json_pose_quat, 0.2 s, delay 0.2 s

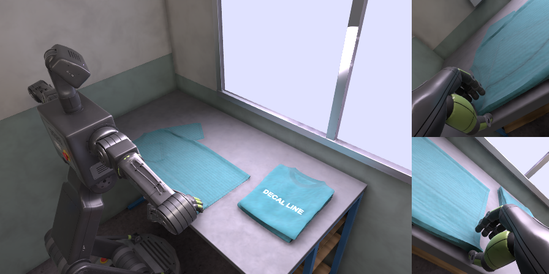R 238 -306 30, 30 1 -95, 95 0 30, 34, tips 15 22 125, 21 72 126, 4 72 125, -12 72 122, -28 74 109. L 237 317 27, 29 1 -96, -96 0 -29, 35, tips 15 -22 124, 21 -72 125, 4 -72 125, -12 -72 122, -28 -74 109. Base. Camera -240 -1030 1061, 51 62 -60, 73 -68 -7
{"right": {"position": [0.238, -0.306, 0.030], "rotation": [0.105, 0.699, 0.698, 0.110], "gripper": 0.034, "thumb": [0.015, 0.022, 0.125], "index": [0.021, 0.072, 0.126], "middle": [0.004, 0.072, 0.125], "ring": [-0.012, 0.072, 0.122], "little": [-0.028, 0.074, 0.109]}, "left": {"position": [0.237, 0.317, 0.027], "rotation": [0.107, -0.701, 0.698, -0.098], "gripper": 0.035, "thumb": [0.015, -0.022, 0.124], "index": [0.021, -0.072, 0.125], "middle": [0.004, -0.072, 0.125], "ring": [-0.012, -0.072, 0.122], "little": [-0.028, -0.074, 0.109]}, "base": [0.000, 0.000, 0.000]}

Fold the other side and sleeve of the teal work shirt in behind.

{"right": {"position": [0.235, -0.308, 0.060], "gripper": 0.043, "thumb": [0.015, 0.017, 0.125], "index": [0.021, 0.077, 0.126], "middle": [0.004, 0.076, 0.125], "ring": [-0.012, 0.077, 0.122], "little": [-0.028, 0.079, 0.109]}, "left": {"position": [0.234, 0.318, 0.055], "gripper": 0.043, "thumb": [0.015, -0.017, 0.124], "index": [0.021, -0.076, 0.125], "middle": [0.004, -0.076, 0.125], "ring": [-0.012, -0.078, 0.122], "little": [-0.028, -0.079, 0.109]}}
